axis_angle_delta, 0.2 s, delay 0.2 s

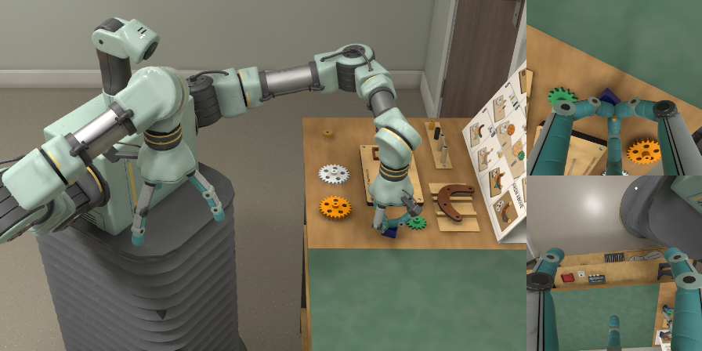R 333 -190 311, 0 0 -100, 0 100 0, 142, tips 0 -82 147, 71 41 147, -71 41 147. L 516 283 24, 0 0 -100, 2 -100 0, 1, tips 0 9 132, 8 -4 132, -8 -4 132. Base. Camera 1037 -872 1163, -47 63 -63, 81 59 -1

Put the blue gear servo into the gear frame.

right position: 0.0 0.0 0.0; rotation: 0.30 -0.95 0.08 0.1
left position: -0.2 0.1 5.0; rotation: -0.07 -0.03 1.00 0.5; gripper: 0.0; thumb: 0.0 -0.4 -0.3; index: -0.6 0.3 -0.4; middle: 0.6 0.4 -0.4
base: 0.0 0.0 0.0
